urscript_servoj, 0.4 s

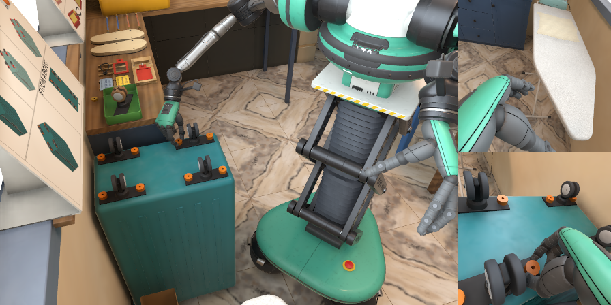R joints -42 56 21 85 112 -39 -52, 287 -502 732, -4 25 -97, 99 14 0, 10, tips 16 30 124, 16 65 126, 7 44 65, -10 40 58, -21 40 52. L joints 70 66 -57 135 -136 97 -34, 483 212 1109, 59 -40 -70, -36 -91 21, 96, tips 15 12 123, 21 -106 124, 4 -106 125, -13 -107 122, -28 -104 102. Torso joints 298. Base. Camera 944 231 1568, -58 -45 -68, -60 80 -2
servoj([-0.7369, 0.9741, 0.3620, 1.4890, 1.9477, -0.6755, -0.9070]) # right
rq_move(230) # right
set_thumb([0.016, 0.030, 0.124]) # right
set_index([0.016, 0.065, 0.126]) # right
set_middle([0.007, 0.044, 0.065]) # right
set_ring([-0.010, 0.040, 0.058]) # right
set_little([-0.021, 0.040, 0.052]) # right
servoj([1.2248, 1.1432, -0.9984, 2.3602, -2.3747, 1.6855, -0.6011]) # left
rq_move(0) # left
set_thumb([0.015, 0.012, 0.123]) # left
set_index([0.021, -0.106, 0.124]) # left
set_middle([0.004, -0.106, 0.125]) # left
set_ring([-0.013, -0.107, 0.122]) # left
set_little([-0.028, -0.104, 0.102]) # left
set_torso([0.298])
set_base([0.000, 0.000, 0.0000])

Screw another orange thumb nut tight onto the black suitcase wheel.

servoj([-0.3470, 1.0412, 0.1195, 1.2079, 1.9618, -1.1354, -1.3850]) # right
rq_move(218) # right
set_thumb([0.015, 0.026, 0.124]) # right
set_index([0.016, 0.068, 0.126]) # right
set_middle([0.007, 0.044, 0.067]) # right
set_ring([-0.010, 0.040, 0.059]) # right
set_little([-0.021, 0.039, 0.054]) # right
set_base([0.000, 0.000, -0.0008])
